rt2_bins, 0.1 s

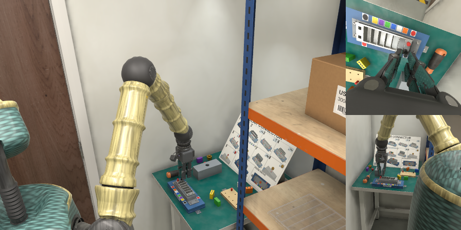R 646 -508 88, 0 1 -100, 94 34 0, 18. Camera -611 -378 1009, 90 -6 -43, -10 -99 -6

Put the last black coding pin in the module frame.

0 123 121 137 128 128 120 215
